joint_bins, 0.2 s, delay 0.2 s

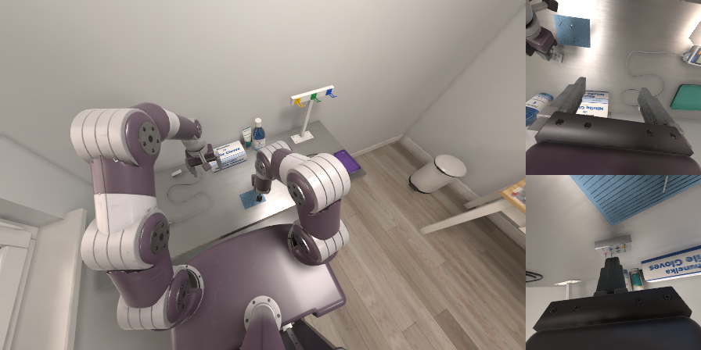R joints -11 26 85 61 32 -35 -6, 481 -180 47, 65 -19 -74, 28 96 0, 0. L joints -18 32 8 98 0 42 18, 463 57 253, 0 0 -100, 0 100 0, 94. Torso joints 817. Camera 8 -23 858, 50 -18 -85, -33 -94 0

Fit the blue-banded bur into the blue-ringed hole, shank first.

128 129 128 127 128 128 128 0 128 128 128 128 128 128 128 255 128
